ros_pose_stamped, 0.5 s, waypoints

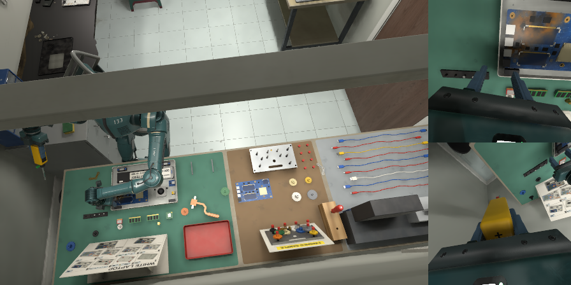R 336 -289 350, 58 -8 -81, 14 99 0, 42. L 479 -2 61, 1 0 -100, -12 99 0, 54. Base. Camera 650 662 1529, -39 -10 -92, -16 99 -3
right_pose: {position: {x: 0.3361, y: -0.2888, z: 0.3499}, orientation: {x: 0.068, y: 0.950, z: -0.020, w: 0.305}}
right_gripper: {position: 0.0418}
left_pose: {position: {x: 0.4791, y: -0.0018, z: 0.0609}, orientation: {x: -0.058, y: 0.998, z: 0.000, w: 0.005}}
left_gripper: {position: 0.0537}
base: {forward: 0.0000, left: 0.0000, turn_left: 0.000}

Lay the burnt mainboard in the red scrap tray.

right_pose: {position: {x: 0.3360, y: -0.2887, z: 0.3512}, orientation: {x: 0.068, y: 0.949, z: -0.021, w: 0.306}}
right_gripper: {position: 0.0320}
left_pose: {position: {x: 0.3974, y: 0.0535, z: 0.0537}, orientation: {x: -0.139, y: 0.990, z: 0.000, w: -0.001}}
left_gripper: {position: 0.0817}
